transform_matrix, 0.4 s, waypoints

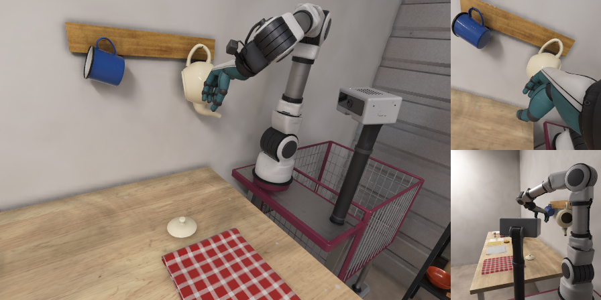R 637 -63 357, 24 -23 -94, -15 -97 20, 41, tips 15 19 124, 21 75 126, 4 75 125, -13 75 121. Camera 992 500 514, -55 -73 -41, -82 56 11
matrix: 0.959 -0.151 0.240 0.637 -0.095 -0.969 -0.230 -0.063 0.267 0.198 -0.943 0.357; gripper: 0.041; thumb: 0.015 0.019 0.124; index: 0.021 0.075 0.126; middle: 0.004 0.075 0.125; ring: -0.013 0.075 0.121

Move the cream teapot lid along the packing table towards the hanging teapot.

matrix: 0.975 0.220 -0.013 0.691 0.213 -0.956 -0.200 -0.027 -0.057 0.192 -0.980 0.247; gripper: 0.043; thumb: 0.015 0.018 0.124; middle: 0.004 0.076 0.125; ring: -0.013 0.076 0.121
